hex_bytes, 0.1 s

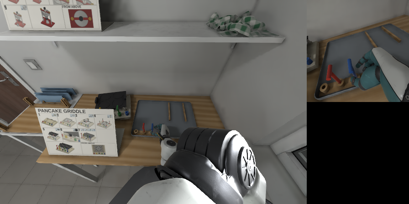R 3 639 368, -62 67 41, 55 1 83, 15, tips 15 26 124, 15 68 125, 6 43 74, -10 41 66, -21 39 60. Base. Head -49 46. Camera 1556, 0 72 70, 100 0 0

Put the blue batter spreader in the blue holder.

804804828800800800D84800800800800800800800800800800800800800800800800800800800800
